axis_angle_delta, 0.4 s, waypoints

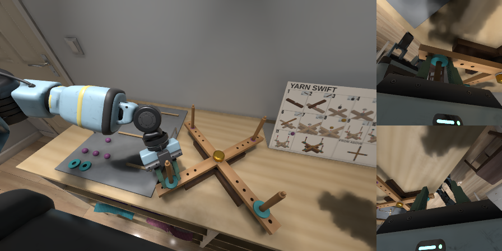R 392 -393 231, -16 18 -97, -73 -68 0, 56. L 356 116 88, -36 -35 -86, 69 -72 0, 38. Base. Head 14 43. Camera 197 20 488, 71 17 -68, 24 -97 0

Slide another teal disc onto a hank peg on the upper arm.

right position: 0.0 0.0 0.0
left position: 0.0 0.0 0.1; gripper: 5.3
base: 0.0 0.0 0.0
head: -0.2 -0.1
